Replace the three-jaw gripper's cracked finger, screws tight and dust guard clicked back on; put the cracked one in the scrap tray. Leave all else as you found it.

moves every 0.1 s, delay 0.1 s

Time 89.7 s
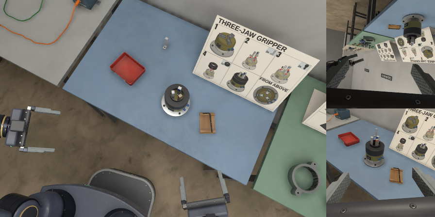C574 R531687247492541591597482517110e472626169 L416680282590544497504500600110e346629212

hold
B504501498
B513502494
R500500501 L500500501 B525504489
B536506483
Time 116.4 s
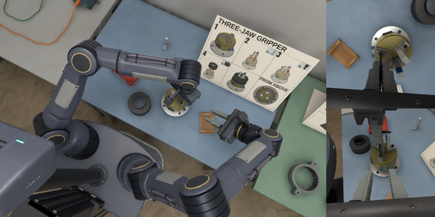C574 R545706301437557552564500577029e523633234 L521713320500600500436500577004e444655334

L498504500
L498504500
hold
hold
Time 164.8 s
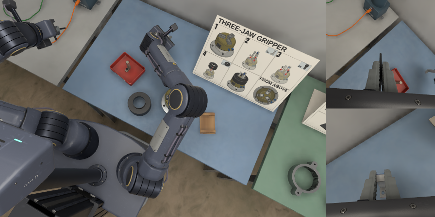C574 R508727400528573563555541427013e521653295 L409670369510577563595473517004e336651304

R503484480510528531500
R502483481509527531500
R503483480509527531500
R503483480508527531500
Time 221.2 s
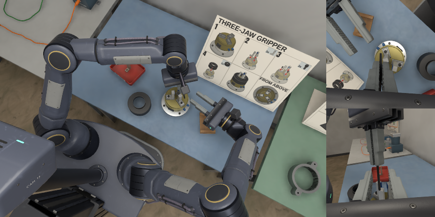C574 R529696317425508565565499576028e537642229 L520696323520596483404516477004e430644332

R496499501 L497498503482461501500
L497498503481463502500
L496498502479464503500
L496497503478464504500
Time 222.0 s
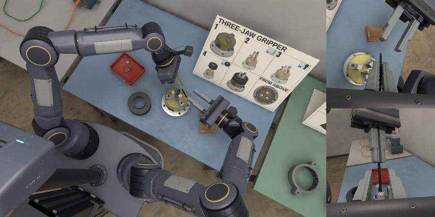C574 R527696319425508565565499576028e537642229 L518695325543582463482468407004e416639334

L496497504472468509500
L496497503471470509500
L496497503472472509500
L497497503478479508500
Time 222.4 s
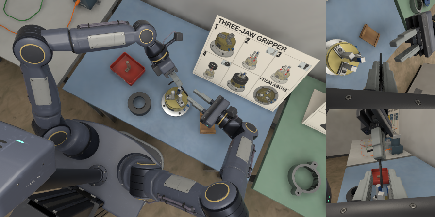C574 R527696319425508565566499576028e537642229 L517694327553571454529434430004e411639335

L498498501486487505500
L498499500493494502500
L498499500498498501500
hold
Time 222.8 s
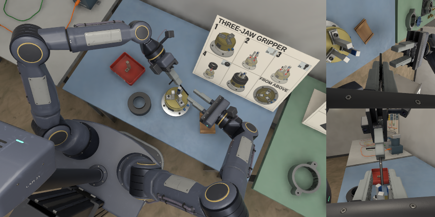C574 R527696319425508565566499576028e537642229 L517694328558565450548424456004e409639336

hold
R493499505
R487500510
R484500512
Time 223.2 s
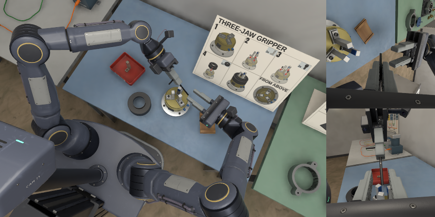C574 R526696319425508565566499575028e537642230 L517694328558565451548424457004e409639335

R484500512
R487500510
R491500506
hold
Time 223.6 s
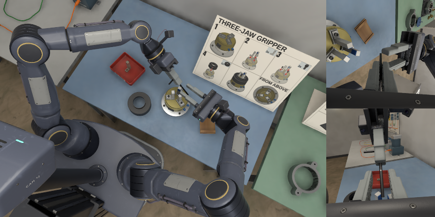C574 R520696325425508565565499576028e537642231 L516694328558565451548424456004e409639335

hold
R499499500500500500472
hold
hold
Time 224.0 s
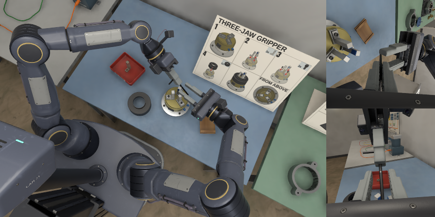C574 R520696325425508565565499576028e537643232 L516694328558565451548424456004e409639335

R498499499
hold
hold
hold
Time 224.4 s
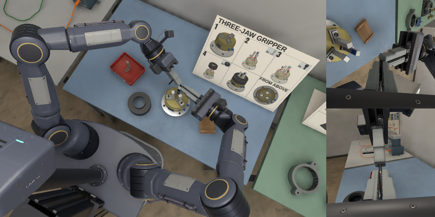C574 R519696325425508565565499576005e537642232 L516694328558565451548424456004e409639335

hold
L499500499500500500524
hold
hold
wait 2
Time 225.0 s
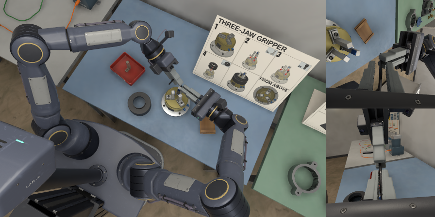C574 R519696325425508565565499576005e537642232 L517694328558565450548424457028e409639335

hold
L495495503
L488488508
L480486511498496502540
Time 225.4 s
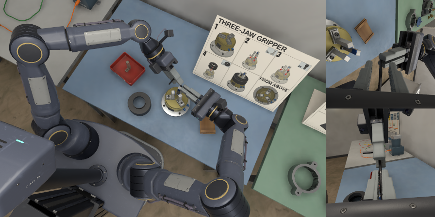C574 R519696325425508565565499576005e537642232 L515692330558565450549424457028e407638335

L474492511494490505540
R503506497498502498500 L469505506489482509540
R511517492493507496500 L466520500483473514540
R519528486487512494500 L466530495480469516529
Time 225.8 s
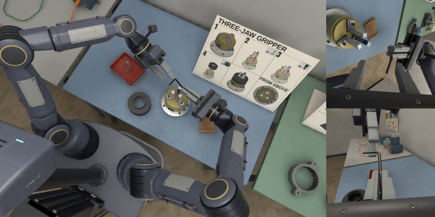C574 R521699325426511567567500574005e537642232 L504692333561565455563426477058e400635332

R527538482483515492500 L465533494479467516500
R531543480482518491500 L465532495478467515500
R533545478481520491500 L465533495477466514500
R533544477481520491500 L465533495477467513500
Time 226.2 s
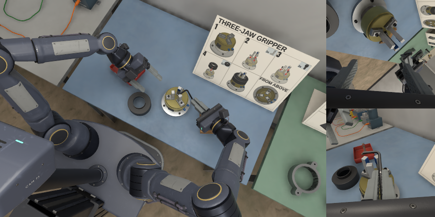C574 R535718316450539577586508551005e530638229 L488708330566567466574448543080e387631321

R533544477482521491500 L465533495476467512500
R534544477483522491500 L465532495476466511500
R533542477485522491500e501502496 L466532495476467510500
R529537478487519492500e504503496 L469528495479471508500
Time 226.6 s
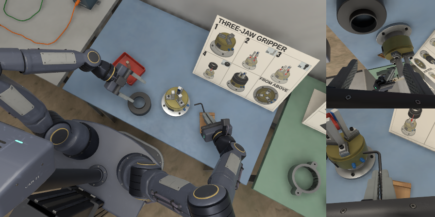C574 R548735307478561576597506523005e528637229 L475721329570567475550479584080e382630317

R520525484491514494500e504503498 L478519496486480505500
R512515490494509496500 L487512497491488503500
R504506496 L495505499
hold
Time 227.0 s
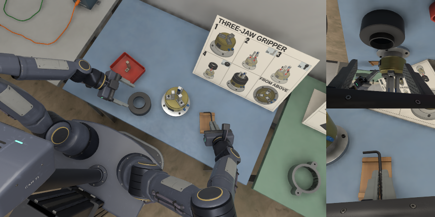C574 R556745301496571571600501505005e530638227 L467729327571567480527500596080e379630316

L499499499500500500500
hold
hold
hold
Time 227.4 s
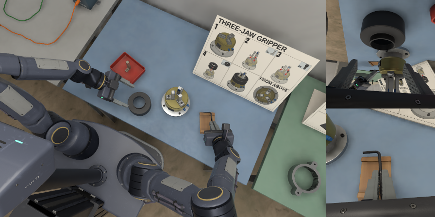C574 R556745301496571571600501505005e530638228 L467729327571568480527500596080e379630316

hold
R500499500 L500500500
hold
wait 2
R499505499500500499500 L503506498
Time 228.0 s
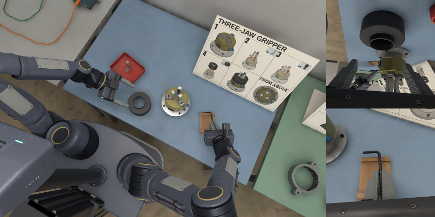C574 R556745302496571571600501505005e530638228 L467729328571568480527500596080e379630316

R500512499 L507514497
R500515500 L511521496
R499513500 L512523496
R499509500500500499500 L512523496
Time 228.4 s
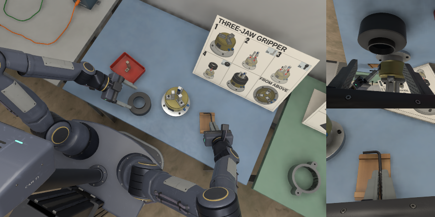C574 R557750302497571571600500505005e536642227 L471736326571568480527500596080e386633327

R499505499 L511520496
R499502499 L509514497
L505508498
L502504499
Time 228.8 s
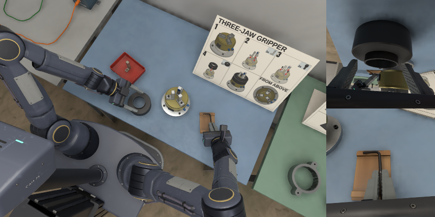C574 R556753302497571571600499505005e537643226 L476743325571568480527500596080e391639337

L500501499
hold
R499500499500500500520 L499499499501500500460
L499499499501500500460
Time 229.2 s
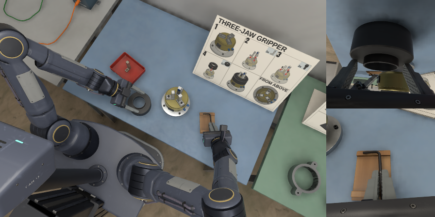C574 R556753302497571571600499505005e537643226 L476744325571568480527500596080e391639337

L499499499500500500460
hold
hold
R499499500 L499500500500500499460
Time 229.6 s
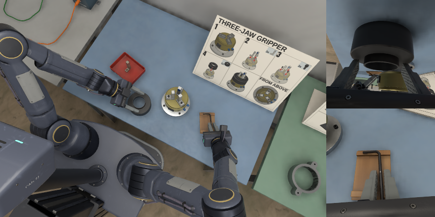C574 R556753301497571571600499505025e537644226 L476744325571568480527500596060e391639337

L499500500500500500490
L499500500500500500490
L499500500500500500490
hold
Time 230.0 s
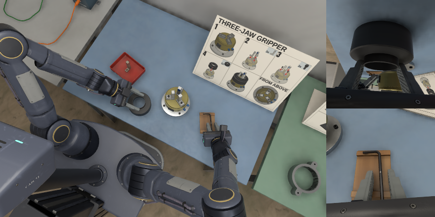C574 R556753302497571571600499505025e537644226 L476744325571568480527500596059e391639337

hold
hold
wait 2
R499489499 L499489499
R498477499500500500535 L499477499
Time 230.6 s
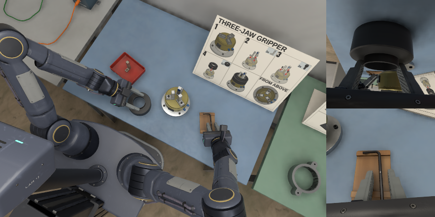C574 R557752302497571571600499505025e537644226 L476744325571568480527500596059e391639337

R497467495 L501467499
R496461489 L504460499
R494457480 L512456500500502500500
R492456472 L520454501
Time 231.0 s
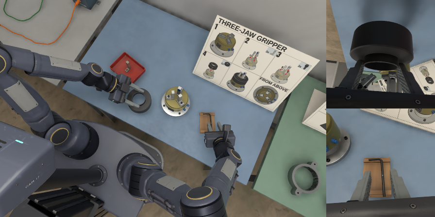C574 R555735297497571571600499505047e517631228 L479726325571568480528500596059e386630320

R491456468 L526454501500503500500
R490457468 L531452501500503499500
R492466475 L534456501500503499500
R495478483 L537462501500503500500
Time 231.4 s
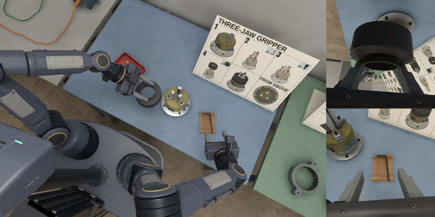C574 R552719285498571570600499504060e499626231 L490709326570568477532499595059e386628315

R498489492 L543471501499503500500
L547482502499503499500
L545496502500503499500
L538508502500502499500
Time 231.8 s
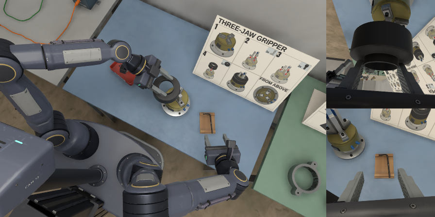C574 R551715282497571571600499505060e492625232 L509698327568568473536500593059e398629318

L524520501500501499500
L510528500
R498499499 L501524500500500499500
L498517500
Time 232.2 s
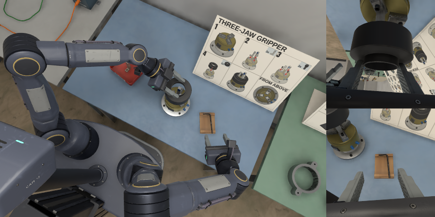C574 R551715282497571571600499505060e492625232 L518708327568568472538500593059e410633324

hold
L498503499
hold
hold
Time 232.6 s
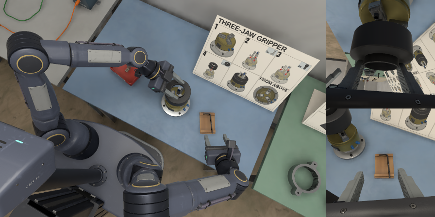C574 R551715282497571571600499505060e492625232 L518711327568567472538500593059e412634326

L499506500
L499514500
L499521500
L499524499
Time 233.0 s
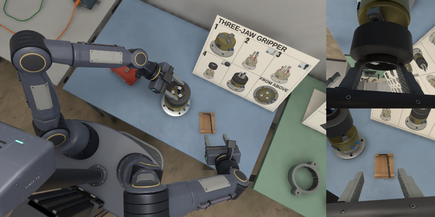C574 R551715282497571571600499505060e492625232 L518716327568567472538500593059e413635328

R499499499 L498522500
L499516499
L498514499
L498511499
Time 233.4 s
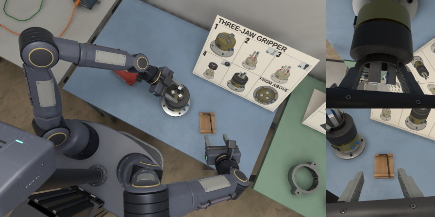C574 R551715282497571571600499505060e492625232 L518725327568567472538500593059e416638332

L498510500
L499512500
L499512500
hold
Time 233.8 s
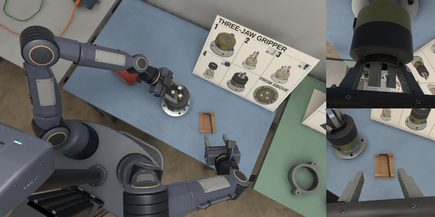C574 R551715282497571571600499505060e492625232 L518725327570566472538500593059e415640335

hold
L499506500
L498500500
L498498500
L498497500
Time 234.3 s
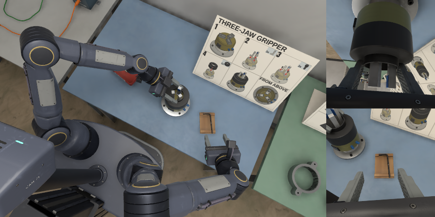C574 R551715282497571571600499505060e492625232 L518725327569567472538500593059e415639334

hold
L498496500
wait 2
L499497500
L499499500500500500526
hold
